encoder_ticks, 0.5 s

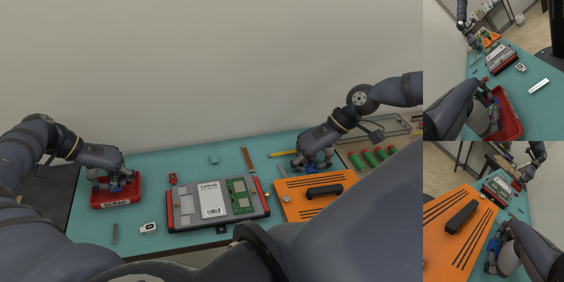R joints 72 58 -104 95 113 -36 -61, 472 -223 -3, 0 0 -100, 21 98 0, 18, tips 17 24 106, 17 70 107, 6 43 74, -10 41 66, -21 39 59. L joints 72 35 -89 43 127 -79 -104, 595 262 35, -1 -5 -100, 22 98 -5, 15, tips 18 -26 107, 17 -66 108, 6 -45 62, -10 -43 56, -22 -42 51. Torso joints 755. Base. Camera 19 194 608, 72 -24 -65, -36 -93 -6
2867,2711,863,3134,3333,1635,1353,18,17,24,106,17,70,107,6,43,74,-10,41,66,-21,39,59,2867,2443,1031,2543,3497,1150,868,15,18,-26,107,17,-66,108,6,-45,62,-10,-43,56,-22,-42,51,755,0,0,2048

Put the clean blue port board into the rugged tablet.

2866,2710,863,3135,3332,1636,1355,12,17,28,106,17,65,107,6,43,74,-10,41,65,-21,39,59,2851,2427,1037,2510,3494,1151,848,0,18,-36,103,19,-56,103,6,-46,62,-10,-43,55,-21,-41,51,755,0,0,2048
